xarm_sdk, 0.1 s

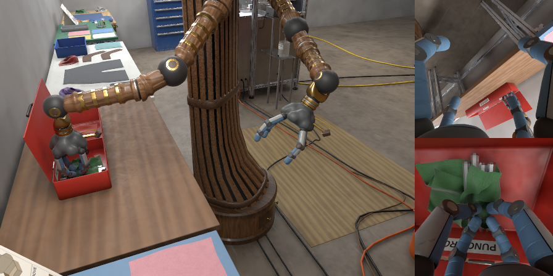R -279 -888 898, -7 6 -100, 4 -100 -7, 20, tips 0 -20 179, 20 0 179, 0 20 179, -20 0 179. L 407 -547 990, -44 -39 -81, 69 -72 -2, 160, tips 0 89 179, 90 0 179, 0 -90 179, -90 0 179. Base. Camera 643 -1505 1599, -41 76 -51, 89 46 -3
right.set_servo_cartesian([-279.4, -888.0, 898.0, -176.1, 3.7, 2.7])
right.set_gripper_position(87)
right.move_thumb(0.0, -19.7, 179.1)
right.move_index(20.0, 0.0, 179.0)
right.move_middle(0.1, 19.8, 178.7)
right.move_ring(-19.7, -0.1, 178.8)
left.set_servo_cartesian([406.6, -547.1, 990.3, -178.3, 36.0, 45.0])
left.set_gripper_position(695)
left.move_thumb(0.0, 89.4, 178.5)
left.move_index(89.6, 0.1, 178.9)
left.move_middle(0.0, -89.9, 178.7)
left.move_ring(-90.1, 0.0, 179.1)
base.move(0.0, 0.0, 0.0)

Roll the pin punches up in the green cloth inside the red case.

right.set_servo_cartesian([-283.7, -883.5, 897.1, -174.3, 5.6, 2.8])
right.set_gripper_position(86)
right.move_thumb(0.0, -20.6, 178.5)
right.move_index(20.5, 0.1, 178.7)
right.move_middle(0.1, 19.8, 178.5)
right.move_ring(-19.6, 0.0, 178.6)
left.set_servo_cartesian([406.6, -547.0, 990.2, -178.4, 36.0, 45.0])
left.set_gripper_position(694)
left.move_thumb(0.0, 89.6, 178.5)
left.move_index(90.2, 0.1, 178.4)
left.move_middle(0.0, -89.4, 178.5)
left.move_ring(-90.2, 0.0, 178.5)
base.move(-0.1, 0.0, 0.0)
